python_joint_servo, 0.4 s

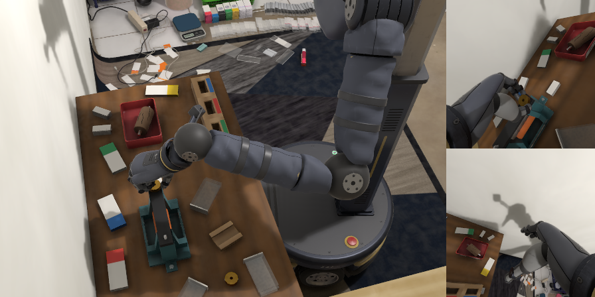R joints 98 18 -78 100 -117 97 -103, 542 6 403, 0 0 -100, 100 0 0, 96, tips 15 -12 123, 21 106 124, 4 106 125, -13 107 122, -28 104 102. L joints 6 38 3 104 43 -72 -6, 513 368 108, 0 1 -100, -97 22 0, 22, tips 23 -28 124, 23 -67 126, 5 -63 125, -10 -42 56, -22 -42 51. Torso joints 751. Camera 360 993 1029, 0 -62 -79, -100 1 -1
right.servo_j([1.713, 0.310, -1.361, 1.741, -2.037, 1.687, -1.790])
right.gripper.move(0.096)
right.move_thumb(0.015, -0.012, 0.123)
right.move_index(0.021, 0.106, 0.124)
right.move_middle(0.004, 0.106, 0.125)
right.move_ring(-0.013, 0.107, 0.122)
right.move_little(-0.028, 0.104, 0.102)
left.servo_j([0.101, 0.656, 0.048, 1.821, 0.747, -1.256, -0.106])
left.gripper.move(0.022)
left.move_thumb(0.023, -0.028, 0.124)
left.move_index(0.023, -0.067, 0.126)
left.move_middle(0.005, -0.063, 0.125)
left.move_ring(-0.010, -0.042, 0.056)
left.move_little(-0.022, -0.042, 0.051)
torso.move(0.751)

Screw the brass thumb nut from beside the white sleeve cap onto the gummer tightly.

left.servo_j([0.102, 0.657, 0.047, 1.820, 0.751, -1.256, -0.109])
left.gripper.move(0.035)
left.move_thumb(0.017, -0.022, 0.124)
left.move_index(0.023, -0.071, 0.126)
left.move_middle(0.006, -0.073, 0.125)
left.move_ring(-0.010, -0.041, 0.062)
left.move_little(-0.022, -0.041, 0.054)
